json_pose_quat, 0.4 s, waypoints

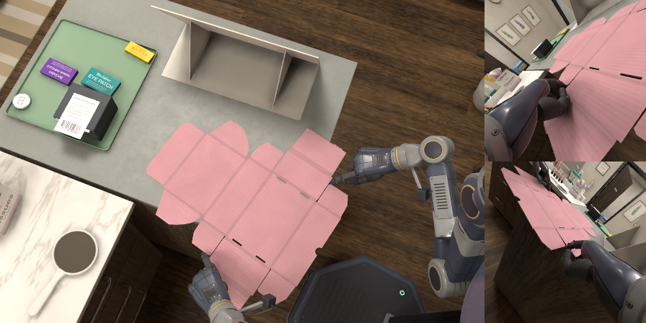R 309 -255 877, 19 11 -98, 85 48 22, 0, tips 33 78 94, 29 110 122, 6 40 64, -10 37 58, -22 37 54. L 513 162 873, 19 -12 -97, -85 48 -22, 0, tips 33 -78 94, 29 -110 122, 6 -40 64, -10 -37 59, -22 -37 55. Base. Camera 389 234 2096, 16 -30 -94, -87 -49 0
{"right": {"position": [0.309, -0.255, 0.877], "rotation": [0.055, 0.503, 0.857, 0.094], "gripper": 0.000, "thumb": [0.033, 0.078, 0.094], "index": [0.029, 0.110, 0.122], "middle": [0.006, 0.040, 0.064], "ring": [-0.010, 0.037, 0.058], "little": [-0.022, 0.037, 0.054]}, "left": {"position": [0.513, 0.162, 0.873], "rotation": [0.054, -0.501, 0.858, -0.098], "gripper": 0.000, "thumb": [0.033, -0.078, 0.094], "index": [0.029, -0.110, 0.122], "middle": [0.006, -0.040, 0.064], "ring": [-0.010, -0.037, 0.059], "little": [-0.022, -0.037, 0.055]}, "base": [0.000, 0.000, 0.000]}

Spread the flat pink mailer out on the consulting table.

{"right": {"position": [0.310, -0.254, 0.877], "rotation": [0.053, 0.485, 0.868, 0.095], "index": [0.029, 0.110, 0.121]}, "left": {"position": [0.544, 0.141, 0.873], "rotation": [0.059, -0.511, 0.852, -0.098], "thumb": [0.033, -0.078, 0.095], "index": [0.029, -0.111, 0.121], "ring": [-0.010, -0.038, 0.059], "little": [-0.022, -0.037, 0.054]}}
